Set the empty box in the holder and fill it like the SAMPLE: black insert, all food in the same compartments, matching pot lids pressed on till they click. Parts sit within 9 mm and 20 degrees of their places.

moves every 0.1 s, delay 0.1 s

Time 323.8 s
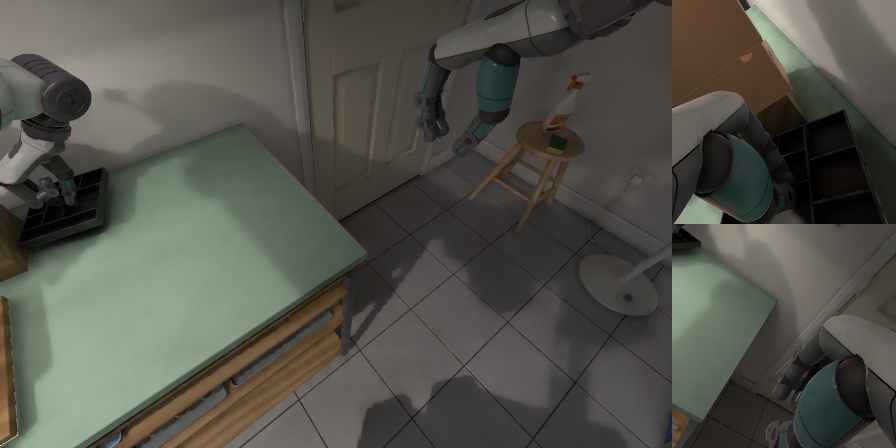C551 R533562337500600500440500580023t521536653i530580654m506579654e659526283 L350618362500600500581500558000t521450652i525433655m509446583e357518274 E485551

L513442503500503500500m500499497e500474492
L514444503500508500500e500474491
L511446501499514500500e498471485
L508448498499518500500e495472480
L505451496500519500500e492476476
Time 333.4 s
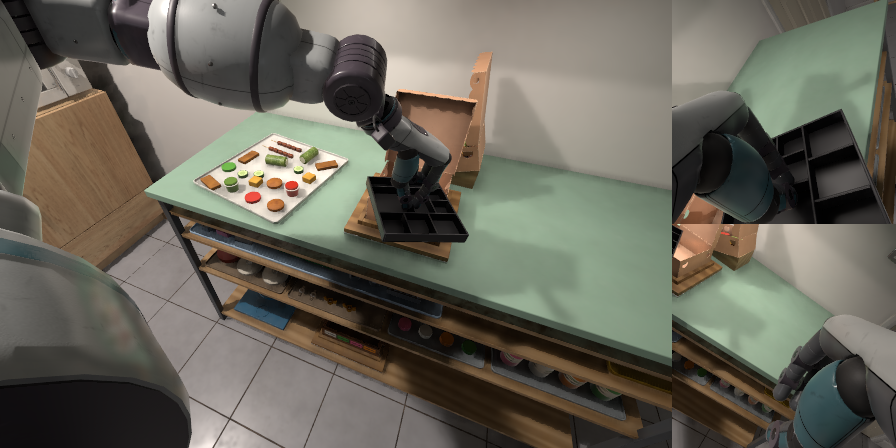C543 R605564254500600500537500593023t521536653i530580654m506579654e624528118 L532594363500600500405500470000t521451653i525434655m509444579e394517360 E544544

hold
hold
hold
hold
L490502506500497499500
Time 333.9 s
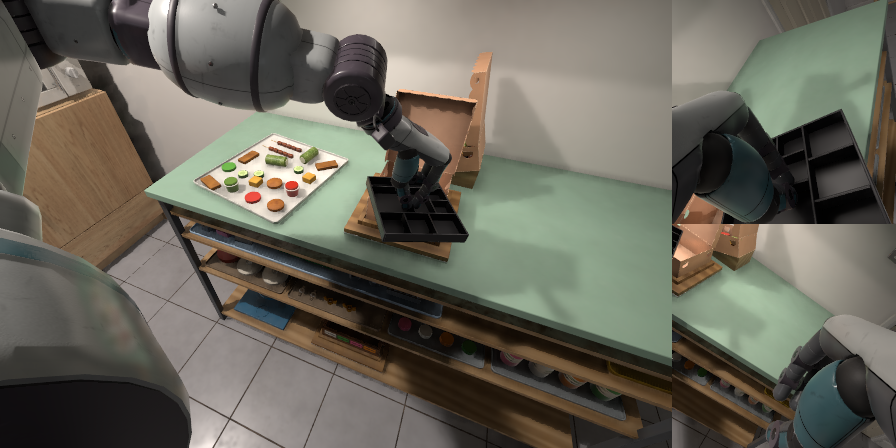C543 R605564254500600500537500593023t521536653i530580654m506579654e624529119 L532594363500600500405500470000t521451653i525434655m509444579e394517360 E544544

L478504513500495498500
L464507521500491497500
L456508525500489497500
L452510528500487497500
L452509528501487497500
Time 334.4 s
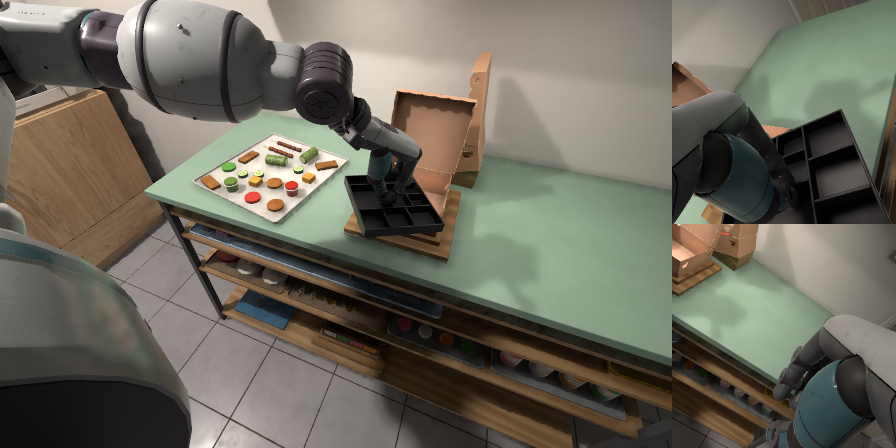C543 R605564254500600500537500593023t521536653i530580654m506579654e624529118 L517597372504600500409504458000t521451653i525434655m509444579e375531351 E544544

L452510529501487497500
L453509528501488497500
L455509527501489497500e467536466
L460508524502490498500e475530470
L469507519501492499500e482523477
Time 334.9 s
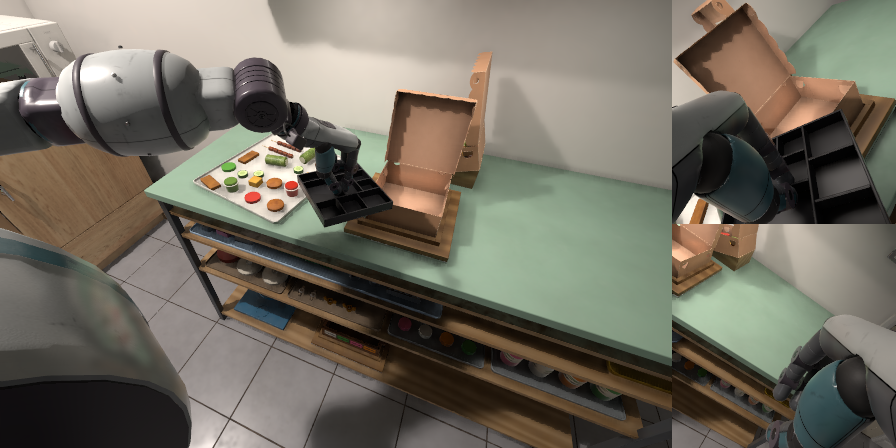C543 R605564254500600500537500593023t521536653i530580654m506579654e624529118 L494601386510599503421510440000t521451653i525434655m509444579e356551333 E544544

L479504513501495499500e489516484
L489502507
hold
hold
hold
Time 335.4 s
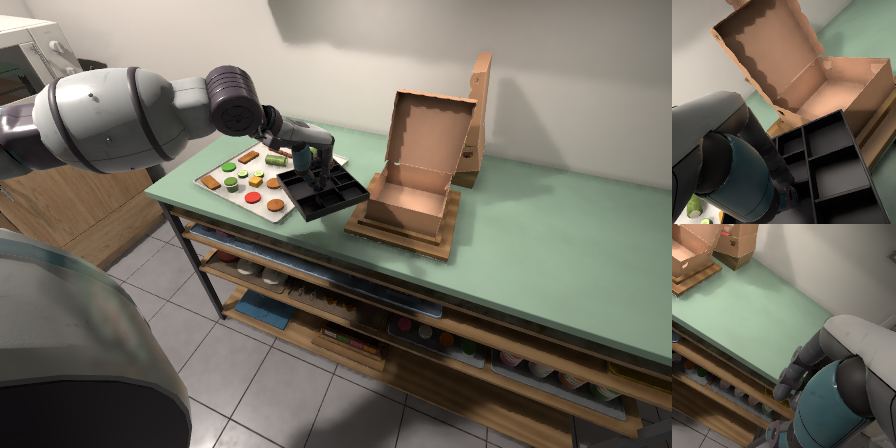C543 R605564254500600500537500593023t521536653i530580654m506579654e624529119 L486603391510599505425511435000t521451653i525434655m509444579e353556329 E544544

L508500500500503500500
L517500500500508500500
L527500501500513500500
L533500502501517500500
L536500502501519500500
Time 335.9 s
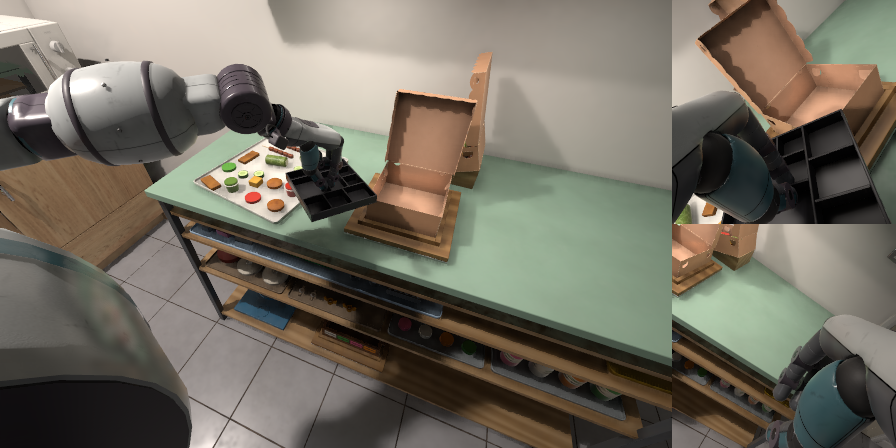C543 R605564254500600500537500593023t521536653i530580654m506579654e624529119 L493603391511599504417511445000t521451653i525434655m509444579e360548337 E544544

L537500502500519500500
L537500502500519500500
L537500502500519499500
L537500502500519499500
L538500503500519499500e541476526
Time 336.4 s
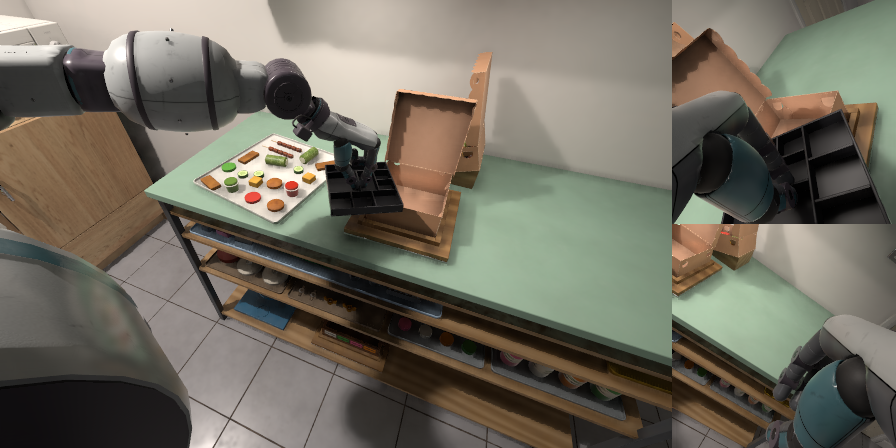C543 R605564254500600500537500593023t521536653i530580654m506579654e624529119 L512604392511599501403511476000t522451653i525434655m509444579e377531352 E544544

L538500503500519499500
L537501502500519499500
L538500503500519499500
L538500506500518500500
L533501515500513499500
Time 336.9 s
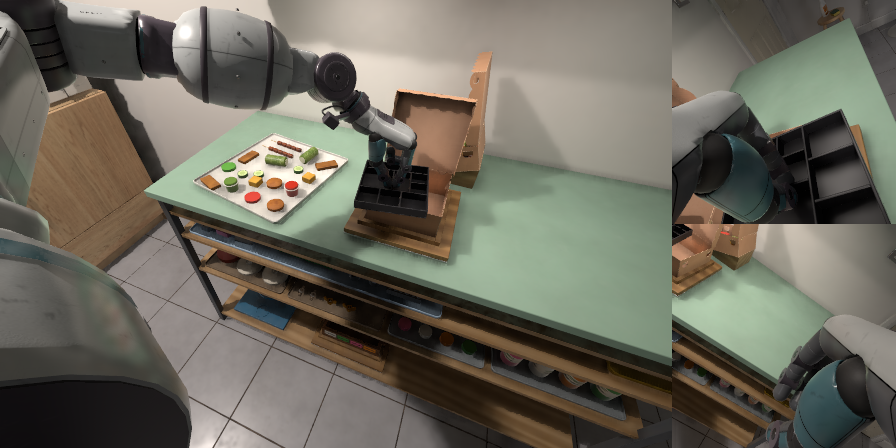C543 R605564254500600500537500593023t521536653i530580654m506579654e624528119 L532604393511599497401511509000t522451653i525434655m509444579e400523364 E544544

L526503524500507499500
L515505524500503499500
L508506517
L503508509
L501511503
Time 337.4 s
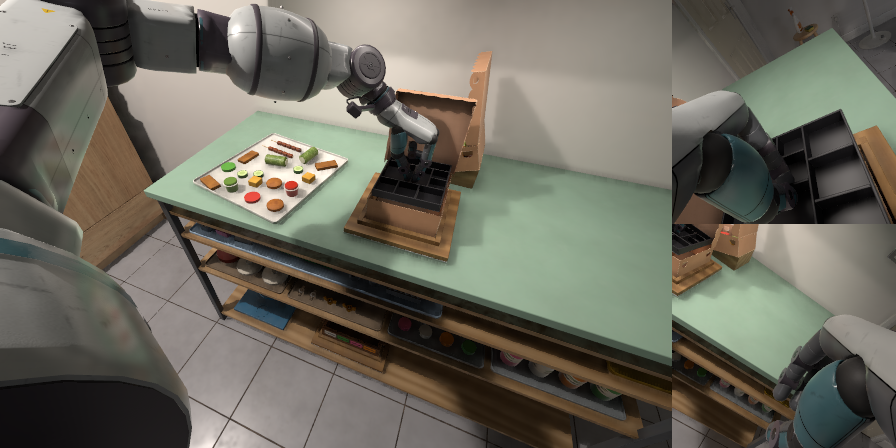C543 R605564254500600500537500593023t521536653i530580654m506579654e624528118 L541606402511599495403512519000t522451653i525434655m509444579e412525369 E544544

L500514500
L500515500
L500517500
L499519500
L499521499
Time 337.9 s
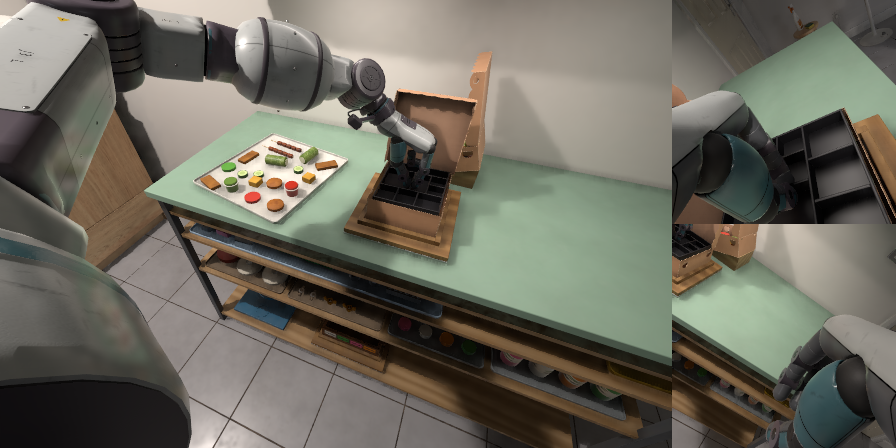C543 R605564254500600500537500593023t521536653i530580654m506579654e624529119 L541614402511599495403512519000t522451653i525434655m509444579e414528369 E544544

L500522499
L500522499
L500520500
L500516500
L500511500
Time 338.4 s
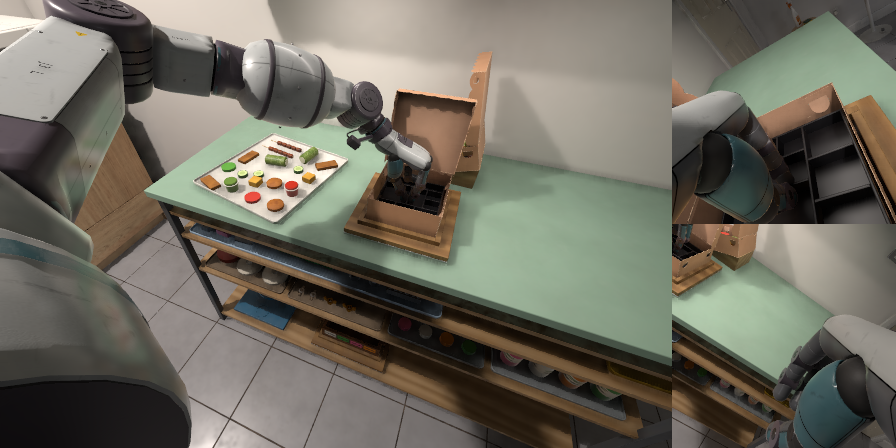C543 R605564254500600500537500593023t521536653i530580654m506579654e624529119 L541625402511599495403512519000t522451653i525434655m509444579e415532370 E544544

L500506500
hold
hold
hold
L500500500
hold
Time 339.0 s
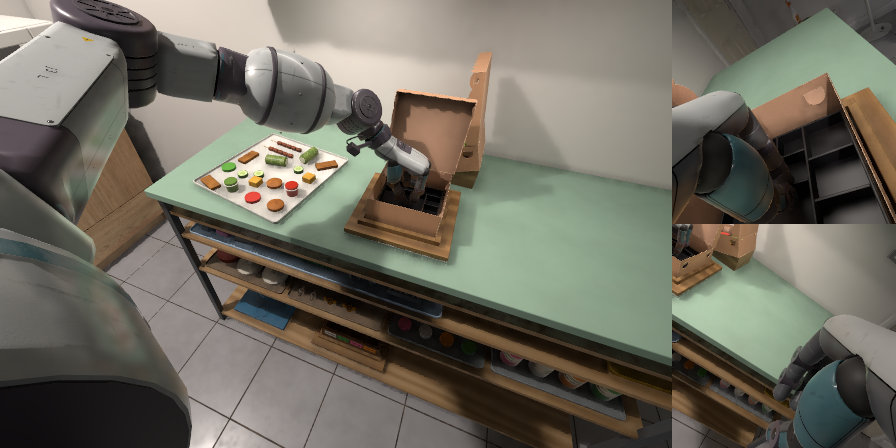C543 R605564254500600500537500593023t521536653i530580654m506579654e624529119 L541627402511599496403512519000t521451653i525434655m509444579e416533370 E544544

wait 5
L500500500
Lt505486496
Lt502493498i501508497
Lt500500499i500499500
Lt500500499
Lt501501500
Li500499500
Lt501501500
Lt500505500i499494500m500500501
Lt500508500i499492499m500502505
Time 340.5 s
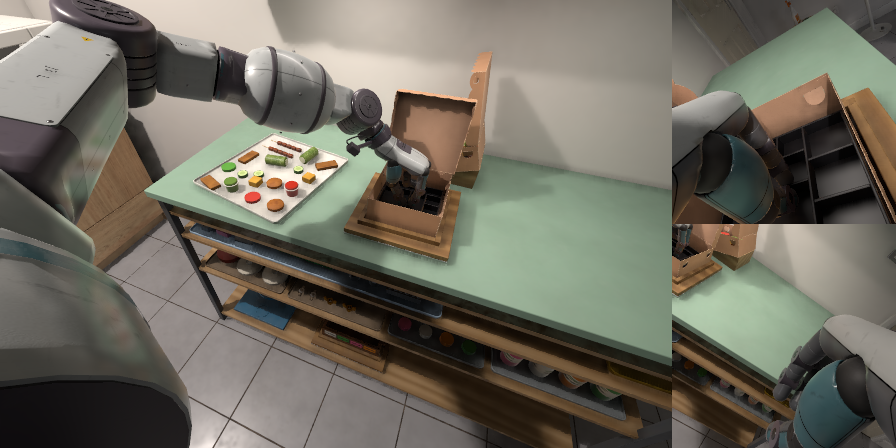C543 R605564254500600500537500593023t521536653i530580654m506579654e624529119 L541627402511599496403512519000t521454652i524430655m509444579e416533370 E544544

Li499494500m500504507
Lt500503501m500501505
Lt500502501m500500503
Lm500500503
Lm500500503
Lm500500503
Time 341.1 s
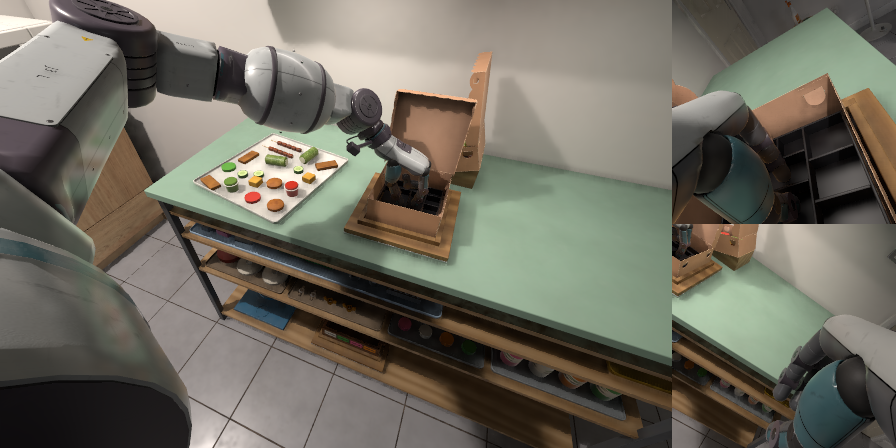C543 R605564254500600500537500593023t521536653i530580654m506579654e624529119 L541626402511599496403512519004t521460653i524424655m509447587e416533370 E544544

Lm500500503
L500498500m500500503
L500488500m500500503
L500475500m500499502
L500459499
L498449501501501500500t500499500
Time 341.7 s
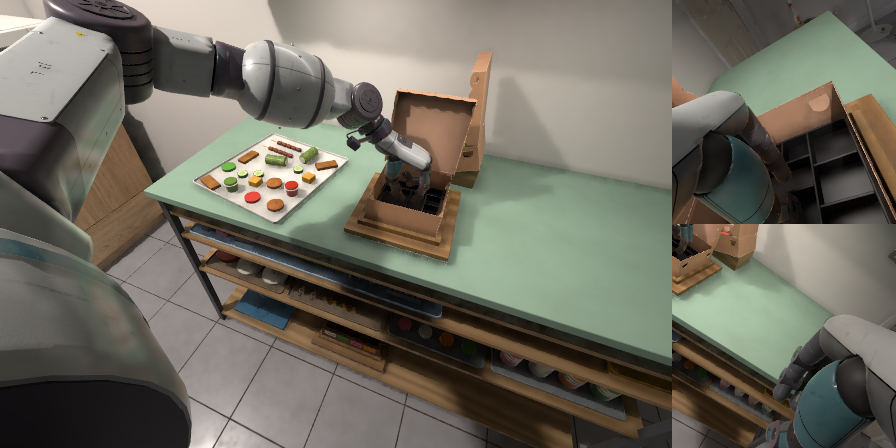C543 R605564254500600500537500593023t521536653i530580654m506579654e624529118 L541620402511599496403512519005t521461653i524424655m509446592e414529369 E544544

L491446508502505500500
L482454517504510500500t500502500i500498500
L471471528507516500500t500506500i499494500
L462489534509521499500t500509500i499491500
L455502536511525498500t500510500i499490500
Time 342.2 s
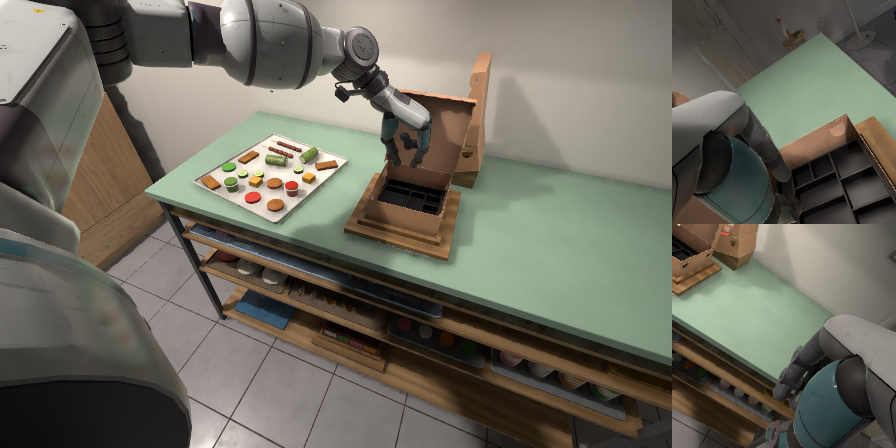C543 R605564254500600500537500593023t521536653i530580654m506579654e624529119 L533599410512599502407510536011t521464653i523420655m509446593e408526368 E544544

L452510533511526497500t500509500i499492500
L451514530511526497500i499495500
L451518530510525496500
L455521534510524495500
L460524539508523495500
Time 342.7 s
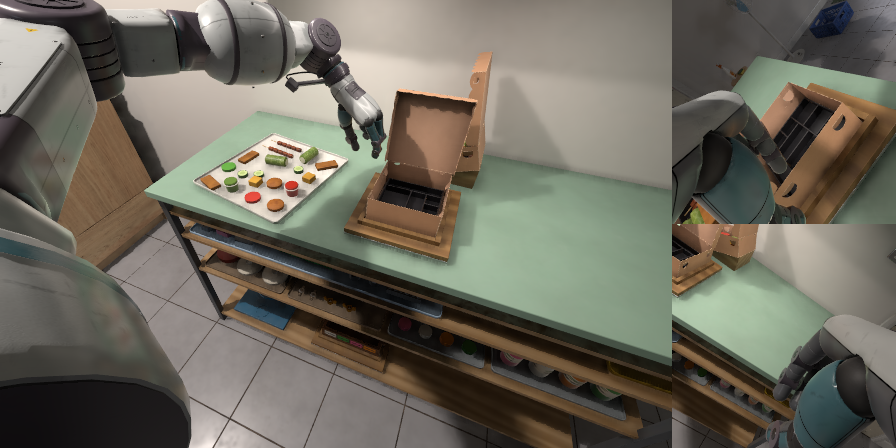C543 R605564254500600500537500593023t521536653i530580654m506579654e624529119 L509604427522597513432505573026t521474653i522410655m509446593e404532367 E544544

L466525544507521495500
L472526546506519495500
L477525545506516496500
L483523542505513497500
L488518533504509498500
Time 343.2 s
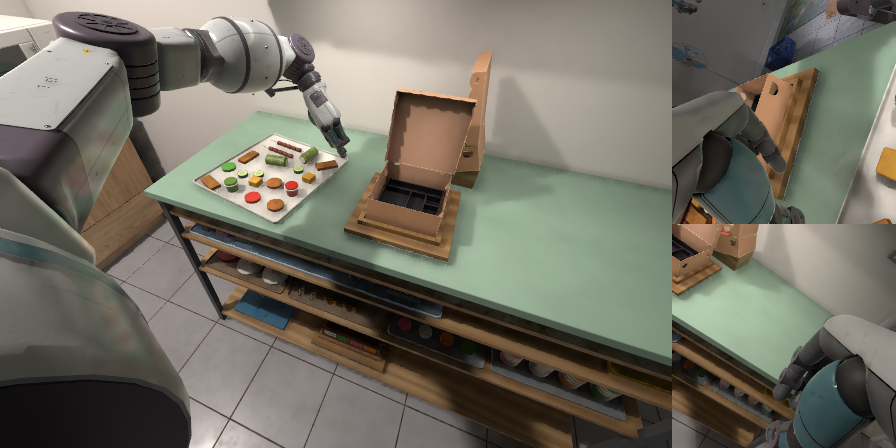C543 R605564254500600500537500593023t521536653i530580654m506579654e624528119 L494615448536592513461502592026t521474653i522410655m509446593e423540372 E544544

L493513522503506499500
L497507511
L499503504
hold
hold
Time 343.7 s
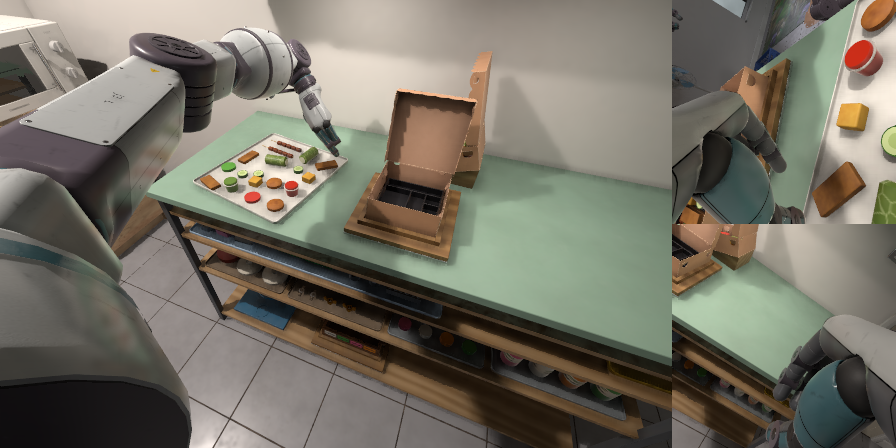C543 R605564254500600500537500593023t521536653i530580654m506579654e624529119 L491619456539591513468500595026t521474653i522410655m509446593e433544374 E544544

hold
L500500501500500500500
L499501500
L496506500
L492513500500501500500
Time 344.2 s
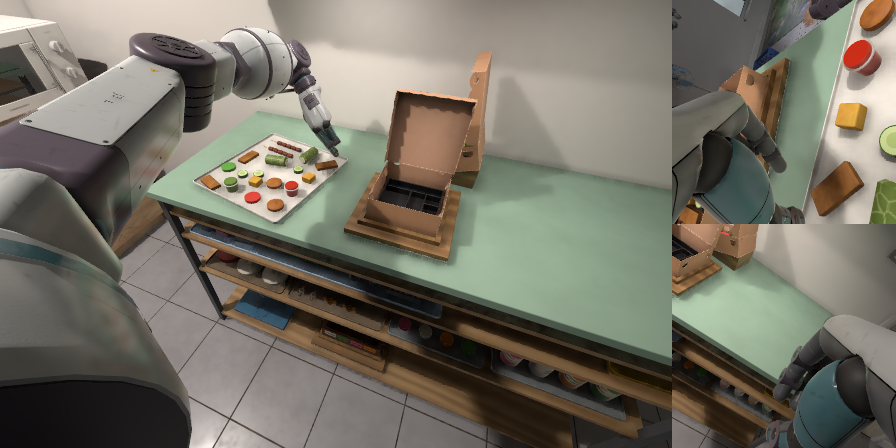C543 R605564254500600500537500593023t521536653i530580654m506579654e624529119 L490620456539591513468500595026t521474653i522410655m509446593e433545374 E544544

L489519501
L490520501
L492518501
L496513500500501500500
hold
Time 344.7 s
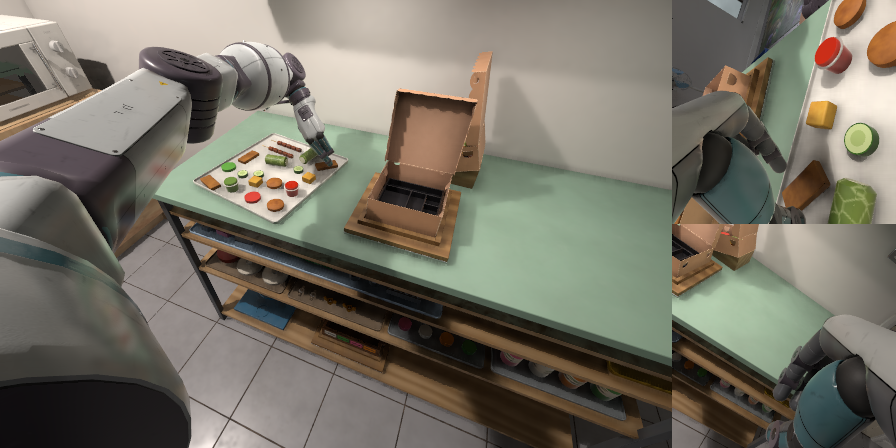C543 R605564254500600500537500593023t521536653i530580654m506579654e624529118 L486629456539591512469500595026t521474653i522410655m509446593e435550373 E544544

hold
hold
L500500500
hold
L500502500
L501504500
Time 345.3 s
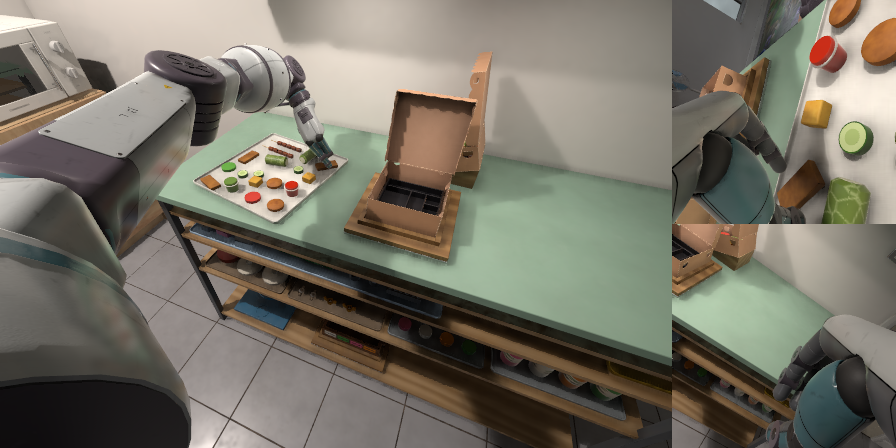C543 R605564254500600500537500593023t521536653i530580654m506579654e624529119 L486630456539591512469500595026t521474653i522410655m509446593e435550374 E544544

L501505500
L500505501
L499506501
L499506500
L500506500
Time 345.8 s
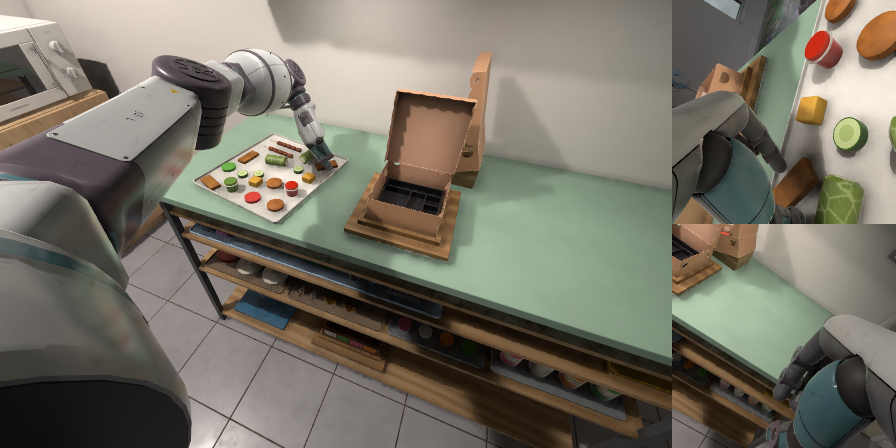C543 R605564254500600500537500593023t521536653i530580654m506579654e624529119 L486632456539591512469500595026t521474653i522410655m509446593e437552373 E544544

L500505500
L500500500
hold
Lt501500500
hold
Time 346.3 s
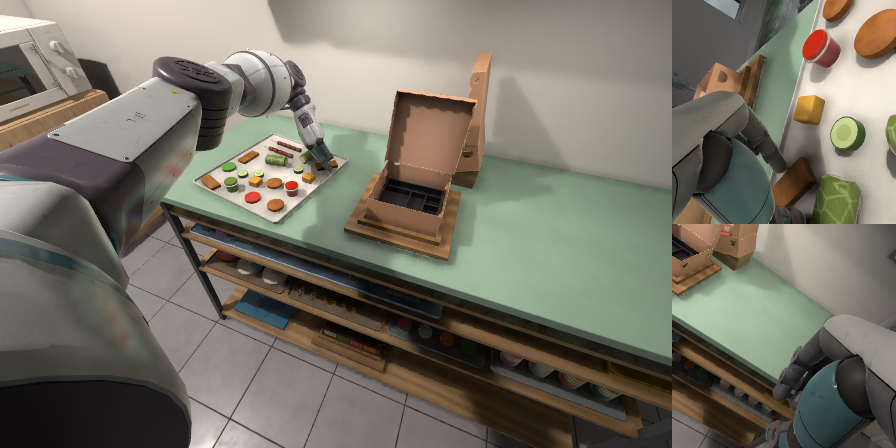C543 R605564254500600500537500593023t521536653i530580654m506579654e624529119 L486633456539591512469500595026t521474653i522410655m509446593e437552374 E544544

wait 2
L500501499
L500503499t500498500i500502500
Lt501494500i501505500
L500502500500499500500t501494500i501505500
Lt501495500i501506500
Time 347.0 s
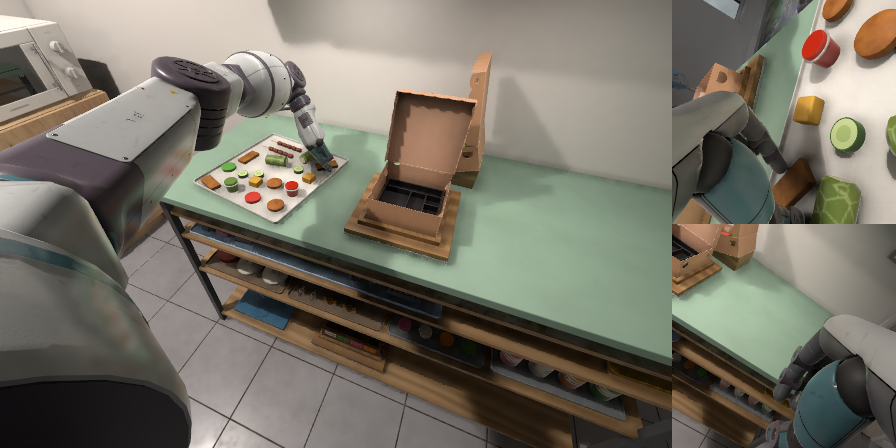C543 R605564254500600500537500593023t521536653i530580654m506579654e624529119 L486633456539591513469500595021t521471653i522413655m509446593e436552374 E544544

L500503500t501495500i501506500
Lt500496500i500506500
Lt501496500i501507500
L500503501t500496500i501507500
Lt500499500i501505499
Lt500495499i501507498m500500498
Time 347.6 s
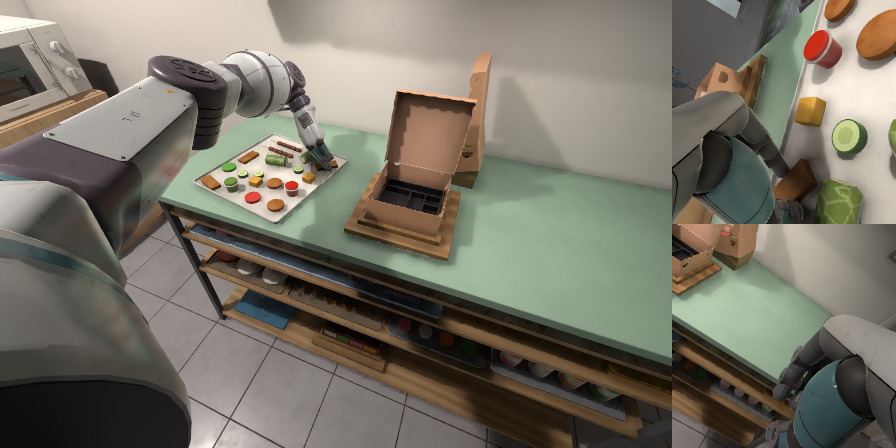C543 R605564254500600500537500593023t521536653i530580654m506579654e624529119 L486633456539591512469500595014t521466654i523417656m509446593e435552374 E544544

Lt501494498i502509497m500501496
Lt501492498i501509498
Lm500500496
Lm500500496
hold
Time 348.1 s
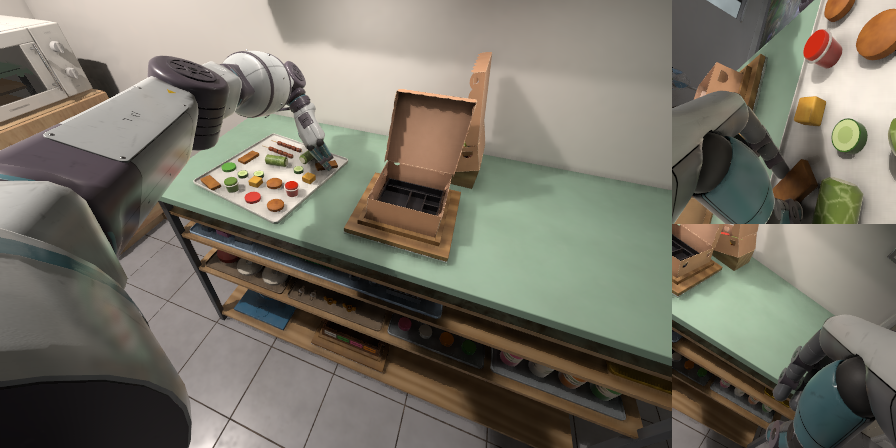C543 R605564254500600500537500593023t521536653i530580654m506579654e624529119 L486633456539591513469500595013t521466653i523418655m509446588e436552374 E544544

Lm500500496
L500497501
L500486500m500500496
L502473494501499500500t501494499i501507499m500499497
L505463484500497500500t501496499i501505499m500499499
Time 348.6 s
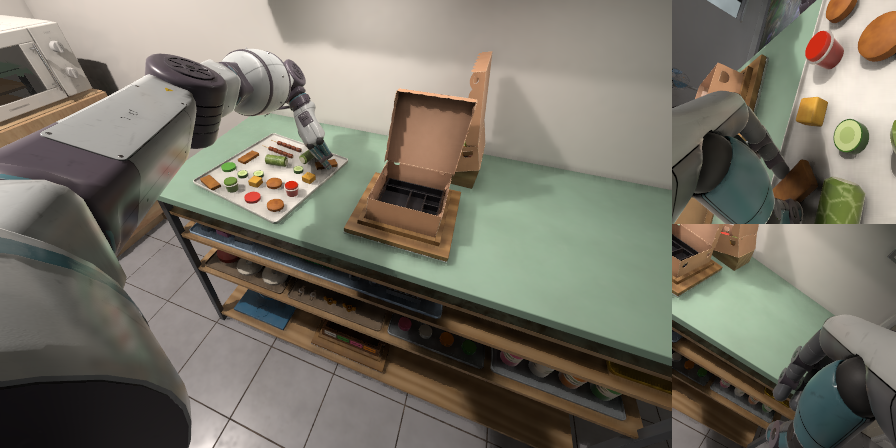C544 R605564254500600500537500593023t521536653i530580654m506579654e624528118 L486629455539591513468500595013t521466653i523419655m509446582e431548373 E544544

L508461474500494500500t501495499m500499502
L513466464499492500500m500500503
L517473456499490499500t500493499i500506499
L522479453499488499500t501492499
L526482453499486499500t501492498i501508498m500500499
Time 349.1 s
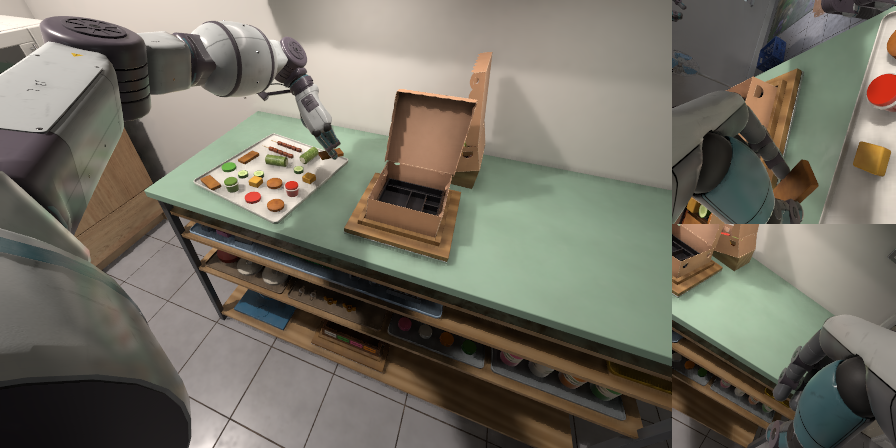C543 R605564254500600500537500593023t521536653i530580654m506579654e624529119 L493613440536591519456499590014t521466653i523419655m509445584e403536366 E544544

L531484454499485499500m500499498
L535486455499485499500m500499497
L538488457499484499500
L541490460499483499500
L543492463499483499500
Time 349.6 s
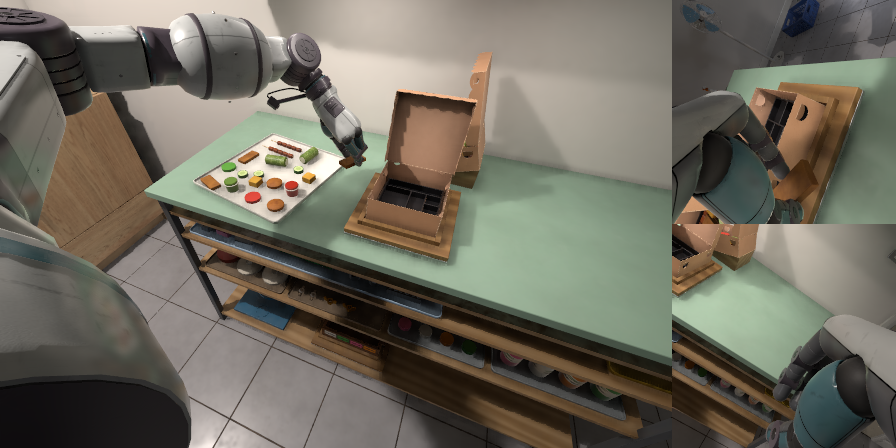C543 R605564254500600500537500593023t521536653i530580654m506579654e624529119 L510606418530591528433498574014t522466653i523419655m509444581e391533361 E544544

L546495465499483499500e506495503
L549498470499483499500
L551501475500483499500
L550503482500484499500
L544505487500487499500
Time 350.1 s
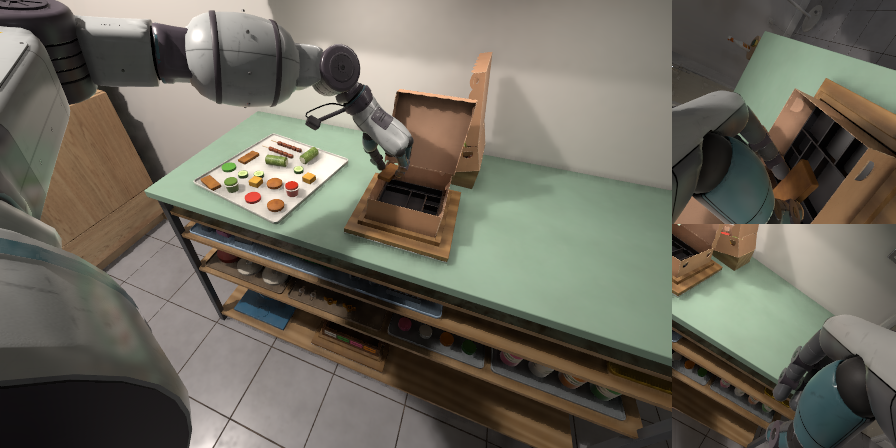C543 R605564254500600500537500593023t521536653i530580654m506579654e624529119 L533604404520591535414499551014t522466653i523419655m509444581e401527365 E544544

L533505493500491499500
L522504496501494499500
L511502498
hold
Lt500494499i501505499
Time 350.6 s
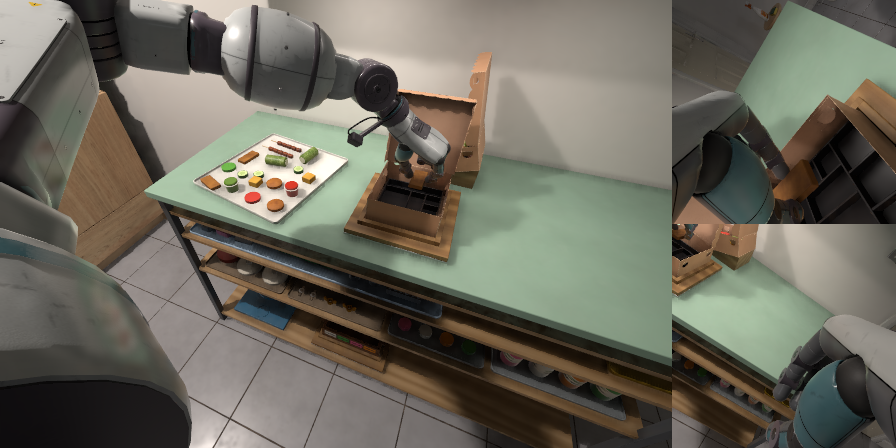C543 R605564254500600500537500593023t521536653i530580654m506579654e624529119 L546606401517591538409500541014t522466653i523419655m509444581e409523367 E544544

Lt500495499i501504499m500501501
Lm500501503
L501508501t500494499
L502519502499500500500m500500503
L503529503
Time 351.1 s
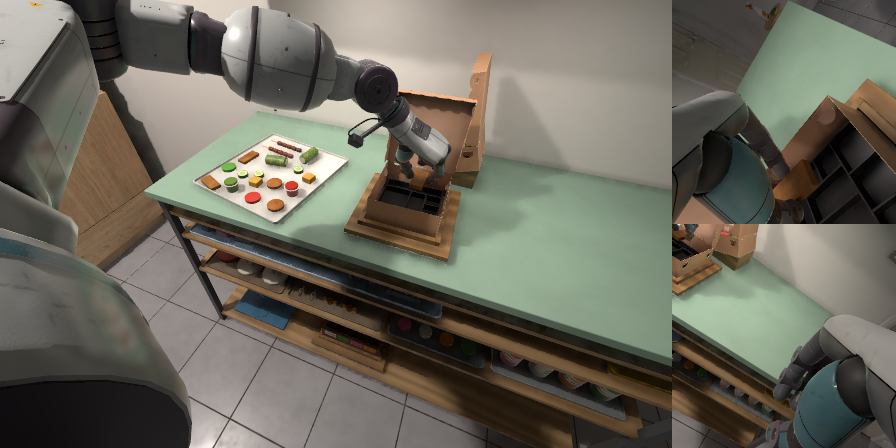C543 R605564254500600500537500593023t521536653i530580654m506579654e624529119 L546608401517591538409500541014t521466653i523419655m509445583e410524368 E544544

L503534503e511514505
L503530502
L501522501t501495499i500505499
L500510500t500498500i500502500
Lt500501500i500499500
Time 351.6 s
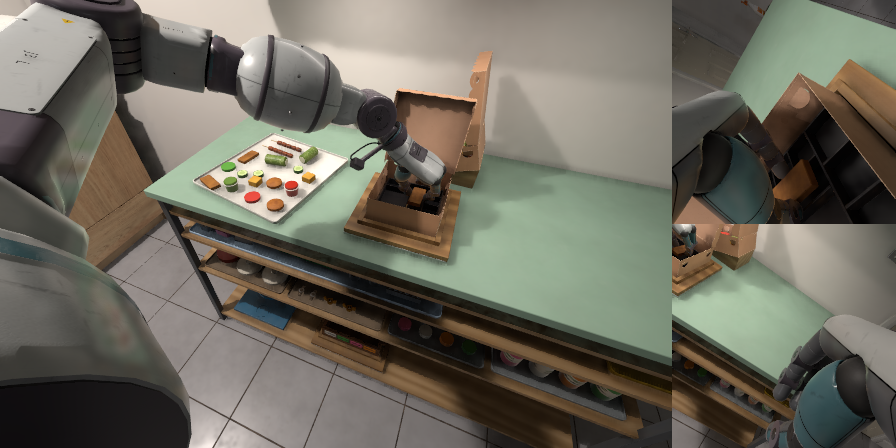C543 R605564254500600500537500593023t521536653i530580654m506579654e624528118 L547622402517591537409500541014t521466653i523418655m509445585e414528369 E544544

hold
Lt500501500i500499500
Lt500501500i500499500
Lt500503500i500497500m500500501
Lt500505500i499495500m500501504
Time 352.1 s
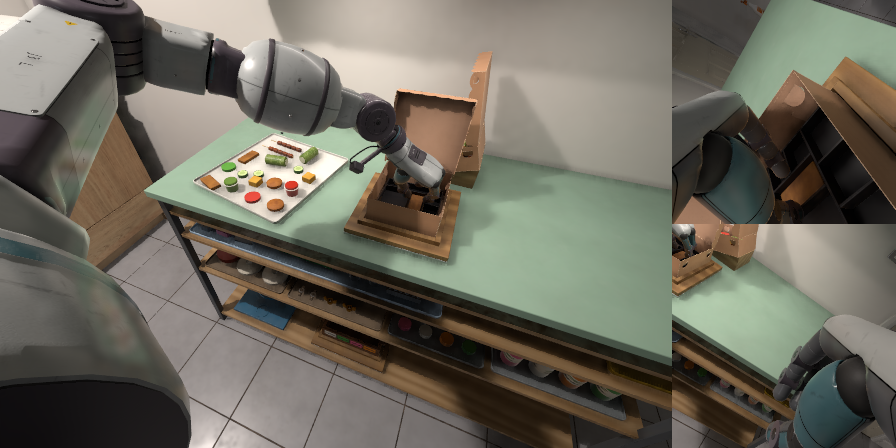C543 R605564254500600500537500593023t521536653i530580654m506579654e624529119 L547622402517591537409500541017t521468653i523417655m509445585e414528369 E544544

Lt500503500m500502505
Lm500500503
Lm500500503
Li500500499
Lm500500503
Lm499499502
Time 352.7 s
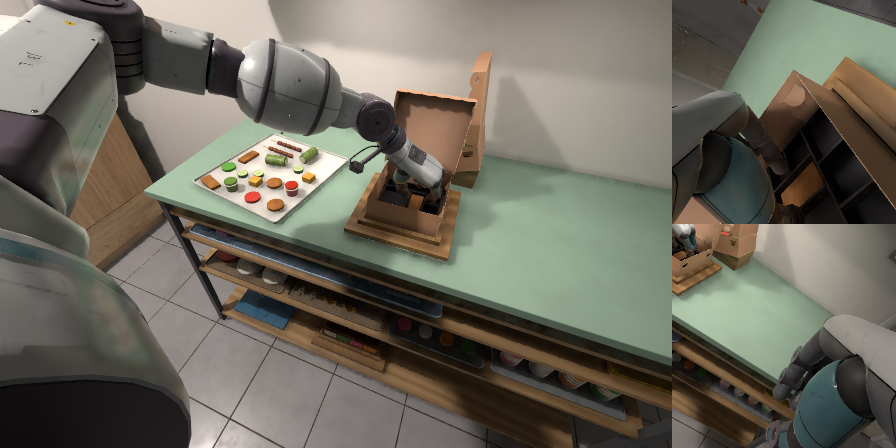C543 R605564254500600500537500593023t521536653i530580654m506579654e624529119 L547622402517591537409501541022t521472653i522412654m509446592e414528369 E544544

hold
hold
L500489500
L500476500
L497460501499499500500
L490455502499497501500t501498500
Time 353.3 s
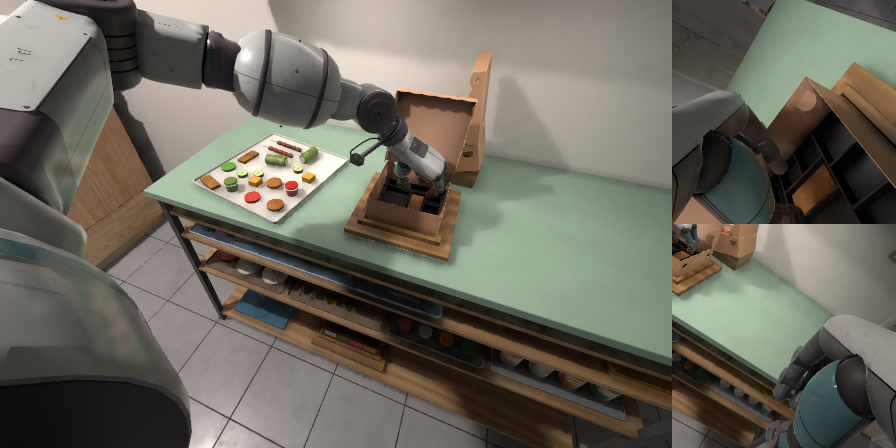C543 R605564254500600500537500593023t521536653i530580654m506579654e624528118 L547613402517591537409501540022t521472653i522412654m508446593e412525368 E544544

L475463509498492501500t500494500i500504500
L460479515496487502500
L451496521494483502500t500495500
L451503524494482501500i500504500e464510486
L453508528495482501500e468514487
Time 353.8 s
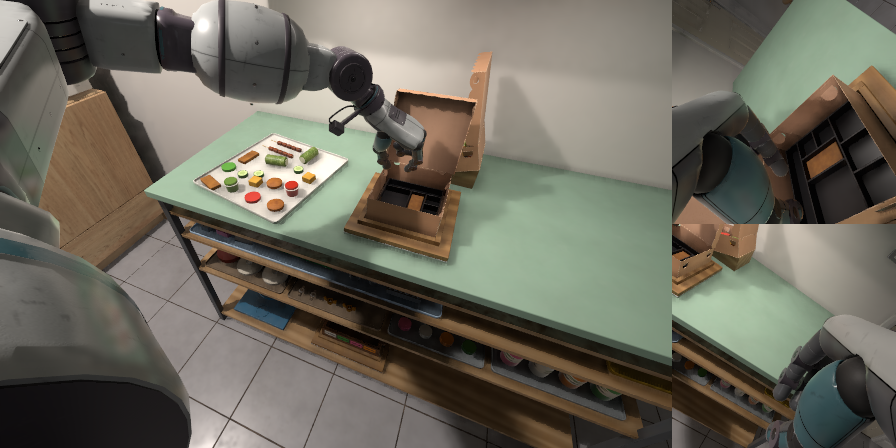C543 R605564254500600500537500593023t521536653i530580654m506579654e624529118 L527604410507594533402501519014t521465653i523416655m508446593e396524362 E544544

L455508532495483501500i500499500
L458508536495483501500t500495499i500503499m500500499
L460507539495483501500t500499500i500501500m501500500
L461508541495483501500t500499500i500500501
L462508542495483500500t500497499i500503500m500500498
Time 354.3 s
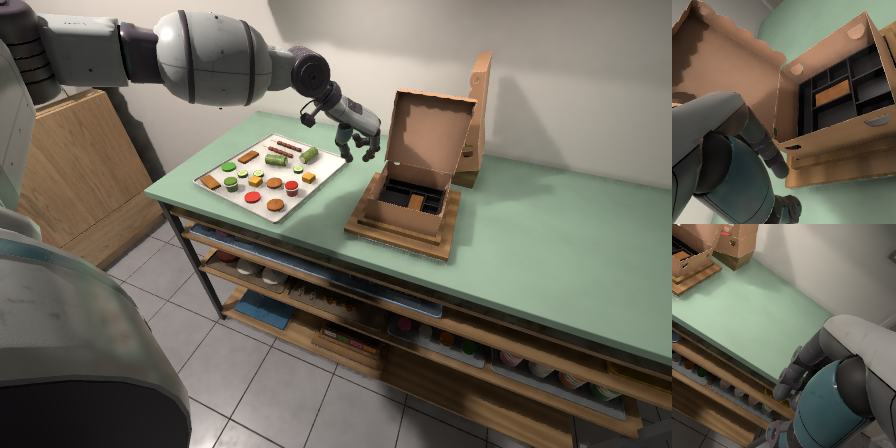C543 R605564254500600500537500593023t521536653i530580654m506579654e624529119 L505608427498597525401500489010t522463653i523418655m509446592e386529358 E544544

L463507543496483499500t500502500i500502500m500500501
L463507543496483499500
L464507544496483499500
L464507544496484499500e502504502
L464507544497484499500e503504502
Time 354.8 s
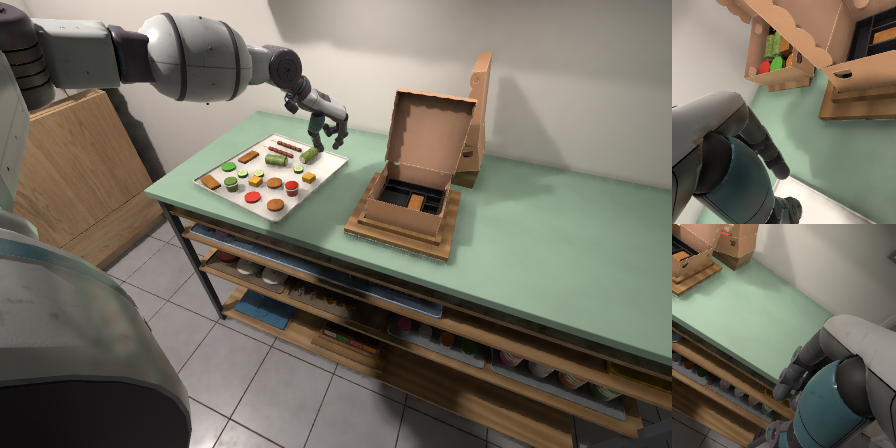C543 R605564254500600500537500593023t521536653i530580654m506579654e624529119 L486612449494599515408500460011t521464653i523420655m509446593e385530357 E544544

L463507543497484498500e504504503
L463507543497484498500
L462507542497484498500
L461507542497484498500
L461507542497485497500
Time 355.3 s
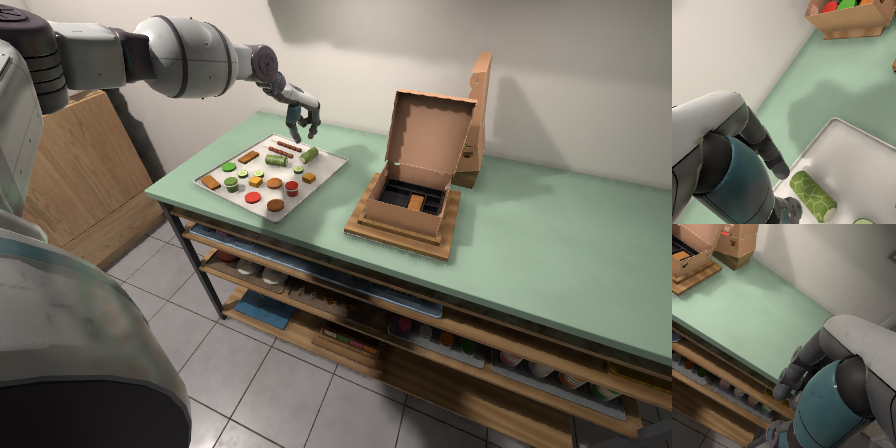C543 R605564254500600500537500593023t521536653i530580654m506579654e624529119 L466616470495600506423500436011t521464653i523420655m509446593e389532360 E544544

L460507541498485497500
L460508540498485497500
L462507537498486498500
L467506533498488498500
L475505525499490499500
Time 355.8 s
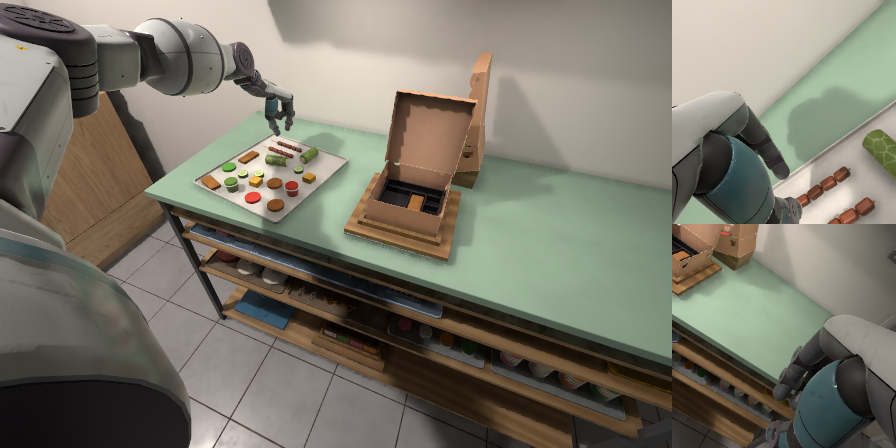C543 R605564254500600500537500593023t521536653i530580654m506579654e624529119 L447619488500600500441500419011t521464653i523420655m509446593e399535365 E544544

L482504517500493499500
L491502509
hold
hold
hold
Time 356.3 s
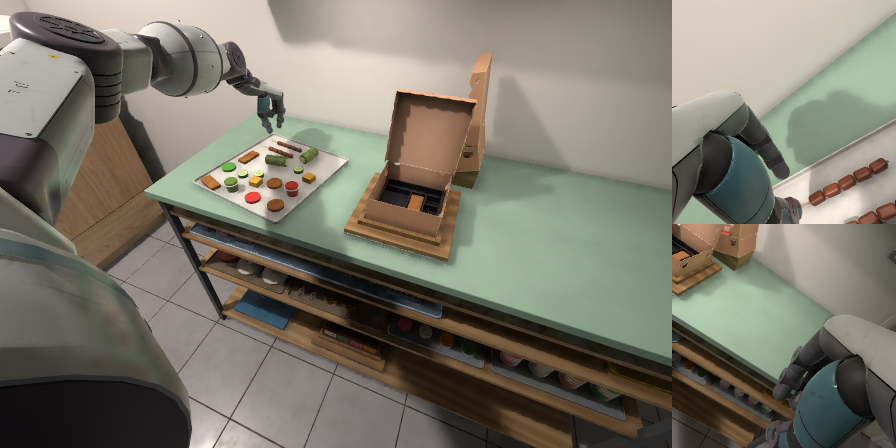C543 R605564254500600500537500593023t521536653i530580654m506579654e624529119 L442620493501600499446500416011t521464653i523420655m509446593e402537366 E544544

L500500500
L502505499
L506515496501501500500
L508524495
L507527496500501501500
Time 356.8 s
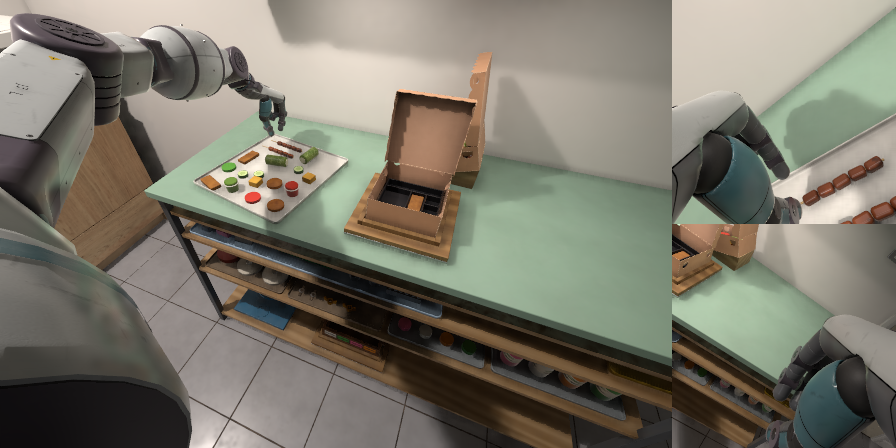C543 R605564254500600500537500593023t521536653i530580654m506579654e624529119 L444625492500600500445501416011t521464653i523420655m509446593e402539366 E544544

L505523498500501501500
L502518499
L499511500
L499505500
hold
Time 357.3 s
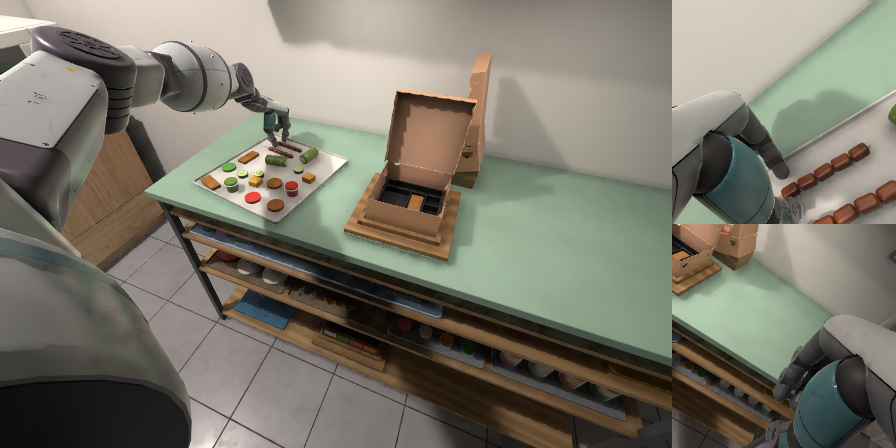C543 R605564254500600500537500593023t521536653i530580654m506579654e624529119 L445632492500600501444500417011t522464653i523420655m509446593e404542367 E544544

hold
Lt500497500i500503500
Lt500496500i501504500
Li501505500
Lt500496500i501506500
Lt500496500i501506500
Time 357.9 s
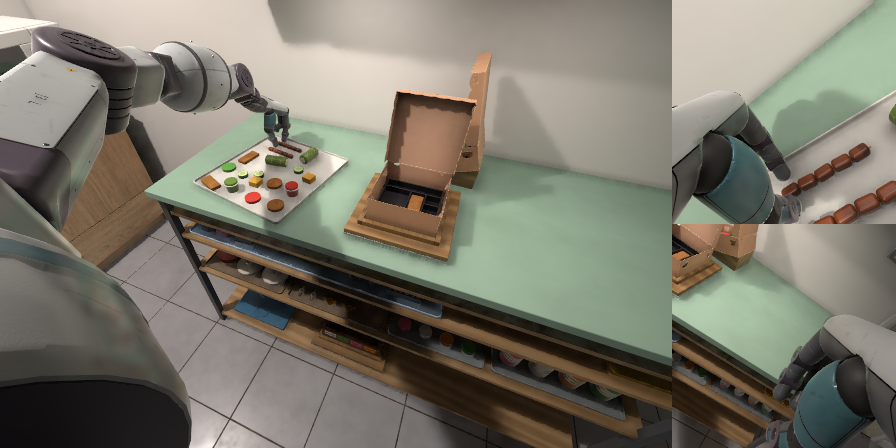C543 R605564254500600500537500593023t521536653i530580654m506579654e624529119 L445632492500600501445501417006t522461653i524423655m509446593e404542367 E544544

Lt500496500i501506500
Lt500496500i501507499
Lt500496500i501508499
Lt499500500i500505499
Lt500497499i501506498m500500499
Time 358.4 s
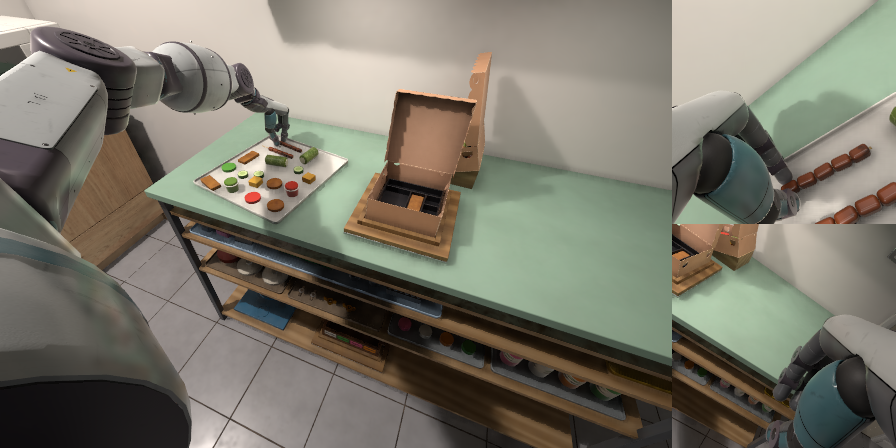C543 R605564254500600500537500593023t521536653i530580654m506579654e624529119 L445632492500600501445501417000t522457654i524427656m509446593e404542367 E544544

Lt500494498i501509497m500501496
hold
Lm500500496
Lt501494498m500500496
Lm500500496
